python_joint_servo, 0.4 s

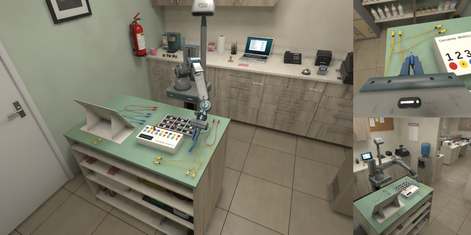R joints -45 55 -6 73 -67 31 -81, 704 408 101, 76 -4 -65, -5 -100 0, 11. Torso joints 570. Base. Camera 1626 830 996, -70 -41 -58, -47 88 -6
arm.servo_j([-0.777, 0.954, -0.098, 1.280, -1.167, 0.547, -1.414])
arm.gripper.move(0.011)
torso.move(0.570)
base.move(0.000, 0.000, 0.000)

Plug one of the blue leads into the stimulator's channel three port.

arm.servo_j([-0.744, 0.712, -0.020, 1.371, -1.021, 0.741, -1.566])
arm.gripper.move(0.000)
